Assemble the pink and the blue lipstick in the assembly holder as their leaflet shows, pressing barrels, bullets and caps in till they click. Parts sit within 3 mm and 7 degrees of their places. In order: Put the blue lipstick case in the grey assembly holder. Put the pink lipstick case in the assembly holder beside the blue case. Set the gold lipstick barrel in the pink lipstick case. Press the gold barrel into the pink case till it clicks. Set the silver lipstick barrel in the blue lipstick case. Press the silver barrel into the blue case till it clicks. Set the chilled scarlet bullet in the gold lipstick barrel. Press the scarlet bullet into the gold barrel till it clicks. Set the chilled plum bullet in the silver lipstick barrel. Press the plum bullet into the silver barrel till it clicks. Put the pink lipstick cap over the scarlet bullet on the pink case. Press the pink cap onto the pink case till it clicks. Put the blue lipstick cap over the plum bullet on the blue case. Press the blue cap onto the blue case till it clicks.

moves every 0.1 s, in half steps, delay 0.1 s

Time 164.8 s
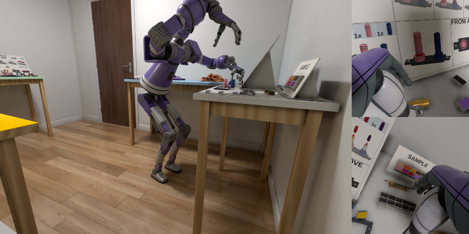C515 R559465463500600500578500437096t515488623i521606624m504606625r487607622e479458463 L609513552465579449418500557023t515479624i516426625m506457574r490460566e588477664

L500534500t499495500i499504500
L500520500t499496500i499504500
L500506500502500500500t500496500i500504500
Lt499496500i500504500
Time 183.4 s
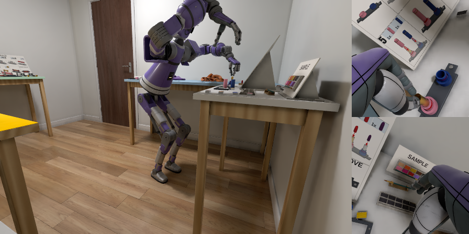C515 R559465463500600500578500437096t515488623i521606624m504606625r487607622e479458463 L616501592500600500445500584000t516464624i517446626m506457574r490459566e570443678

Lt500495500
L500502500t500494500
L500506500
L502510500t500496498i500503499
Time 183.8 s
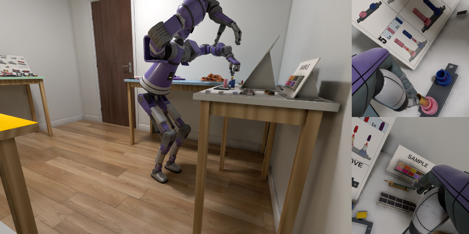C515 R559465463500600500578500437096t515488623i521606624m504606625r487607622e479458463 L616501592500600500445500584000t515462625i517450625m506457574r490459566e570443678

L500514500498500500500i501503499m500500499r500500499
L500516500
L498522502t501495499i501504499m500500498r500500498
L498528502m500500498r500500498
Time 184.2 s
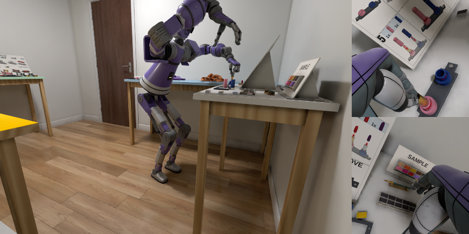C515 R559465463500600500578500437096t515488623i521606624m504606625r487607622e479458463 L616503592500600499445501584000t514462624i517451625m506457573r490459565e570443678

L496534502t501493498i501507497m500500497r500500497
L497538504i501508497m500500497r500500497
L497534504m500500497r500500497
L497532504m500500497r500499498
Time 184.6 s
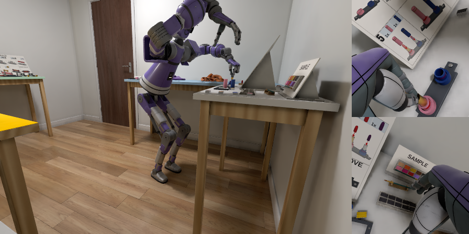C515 R559465463500600500578500437096t515488623i521606624m504606625r487607622e479458463 L616504592501600498445502584000t514461624i517451625m506457570r490459562e570443678

L499522504
L499514504
L500508502
L500504502m500499499r500500499
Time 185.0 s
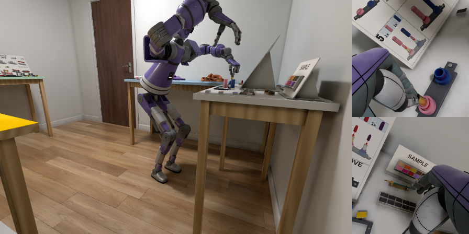C515 R559465463500600500578500437096t515488623i521606624m504606625r487607622e479458463 L616504592500600499445501584000t514461624i517451625m506457567r490458560e570443678

hold
hold
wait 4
L500502500t501496499i501505498m500500501
L500500500500500500500t501505500i499493501m500501504r500501503
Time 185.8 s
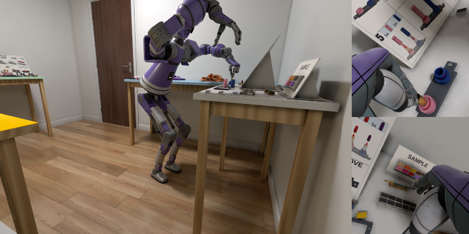C515 R559465463500600500578500437096t515488623i521606624m504606625r487607622e479458463 L616504592500600500445500584000t514461624i517451625m506456566r490458559e570443678

L500498500t501516500i498480501m500501507r500501506
L502496500t501519500i498476500m500500506
L510482497500498500500t500515500i499478499m500500502r500500504
L521470491t500507500i500490499m500500502
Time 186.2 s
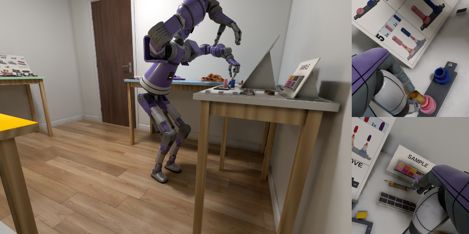C515 R559465463500600500578500437096t515488623i521606624m504606625r487607622e479458463 L616503592500600500445500584018t515477624i515430625m507456573r490460565e570444678

L542472485500496500500i500498500
L566480476500494500500
L587488467500494500500
L598494464500492500500e584644425
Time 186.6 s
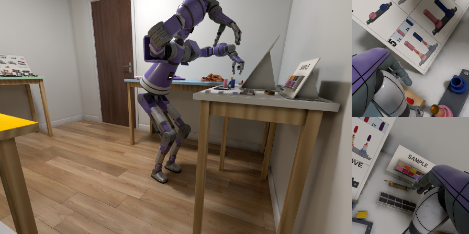C515 R559465463500600500578500437096t515488623i521606624m504606625r487607622e479458463 L625498588500600499443500582025t515481624i515425625m506457574r490460566e577452675

L600498464500492500500
L598498460502492498500
L598500460502492498500
L598500462502492498500
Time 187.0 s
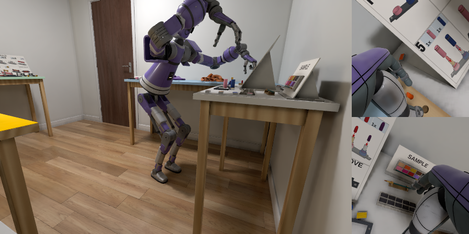C515 R559465463500600500578500437096t515488623i521606624m504606625r487607622e479458463 L646497580499600499438500579025t515481624i515425625m507457575r490460566e593478656

L600502462502492498500
L600506462501494496500
L590510465501494496500
L579516470500494496500
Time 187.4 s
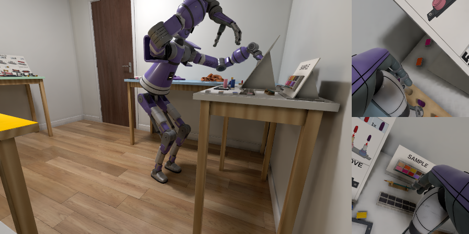C515 R559465463500600500578500437096t515488623i521606624m504606625r487607622e479458463 L667498572498600500435499576025t515481624i515425625m507457575r490460566e602480634

L558522481501494496500
L539526489501494496500
L520516496
L508506499
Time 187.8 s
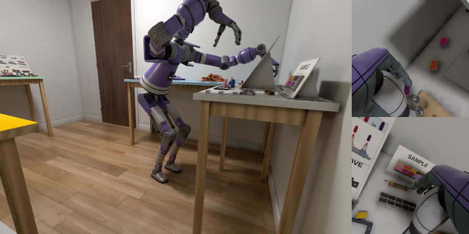C515 R559465463500600500578500437096t515488623i521606624m504606625r487607622e479458463 L680502567499600500432499573025t515481624i515425625m507457575r490460566e605477621

hold
hold
L503518506t500497500i500502500
L503534508t500494500i500504500
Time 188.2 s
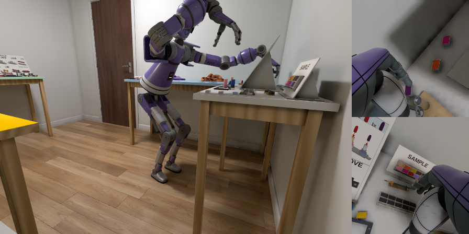C515 R559465463500600500578500437096t515488623i521606624m504606625r487607622e479458463 L681503566500600500431500573025t515481624i515425625m507457575r490460566e605478620

L501534506i500504500
L500526502t500496500i500504500
L500514500t500496500i500504500
Lt500496500i500504500
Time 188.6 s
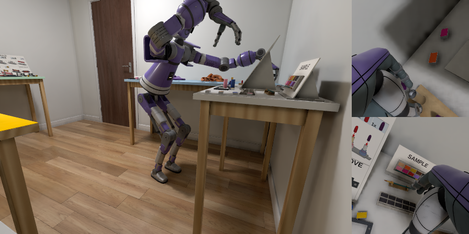C515 R559465463500600500578500437096t515488623i521606624m504606625r487607622e479458463 L681510567500600500431500573017t515475624i515430625m507457575r490460566e604481622

Lt500496500i500504500
Lt500496500i500504500
Lt500496500i500504500
Lt500496500i500504500
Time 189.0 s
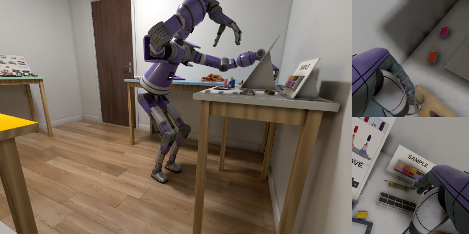C515 R559465463500600500578500437096t515488623i521606624m504606625r487607622e479458463 L681511567500600500431500573010t515471624i515434625m507457575r490460566e604481622

Lt500496500i500504500
Lt500496500i500505500
Lt499496500i500505500
L500496500t500496499i501504499
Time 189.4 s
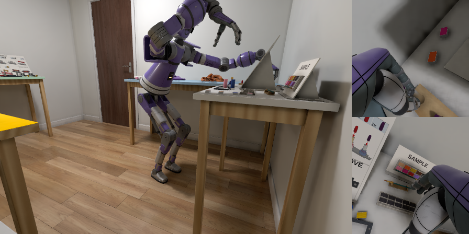C515 R559465463500600500578500437096t515488623i521606624m504606625r487607622e479458463 L681511567500600500431500573004t515467625i515439626m507457575r490460566e604481622

L500482500500504500500t501488496i502511496m500500497r500500498
L496464502500506500500t502481492i503518492r500500497
L479450511500508500500t502479492i503520492m500500497
L458448521500508500500i504520492m500500497r500500497
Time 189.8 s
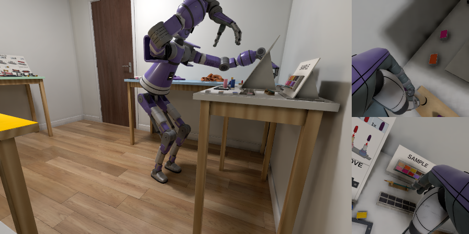C515 R559465463500600500578500437096t515488623i521606624m504606625r487607622e479458463 L681507568500600500433500574001t515465624i516441625m507456572r490459564e605479622

L436466534500510500500m500500497r500500497e487506574
L419482542500512500500m500500497r500500497e477510593
L408494539500512502500t503479492m500500497r500500497e468510597
L403498534500512502500e463500593
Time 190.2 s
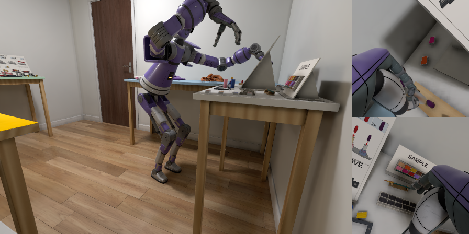C515 R559465463500600500578500437096t515488623i521606624m504606625r487607622e479458463 L668499574501600500439501579001t514464624i519441625m507456569r490459561e602480637

L400502524500514502500t505480492m500500497r500499497
L397502515500514502500
L394500507499512504500t506480492m500500497
L395500501499512504500m500499498r499499499
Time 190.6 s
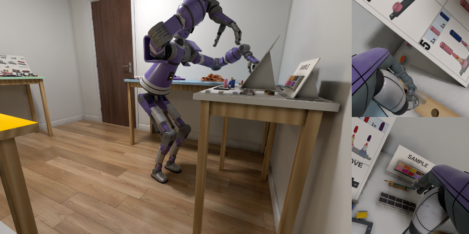C515 R559465463500600500578500437096t515488623i521606624m504606625r487607622e479458463 L647498580502600501446500584001t514464624i519441625m507456565r490459557e593478656

L399500494500514502500
L398500488500514502500
L406502485498512502500
L418502486498510502500
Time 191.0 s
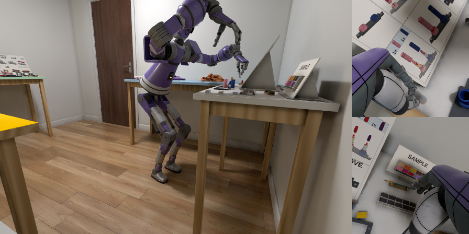C515 R559465463500600500578500437096t515488623i521606624m504606625r487607622e479458463 L622498579501600501456500590001t515464624i519441625m507455563r489458556e585466669

L436502488498508502500
L452502490498506502500t506480492m500500499r500499499
L473502495
hold
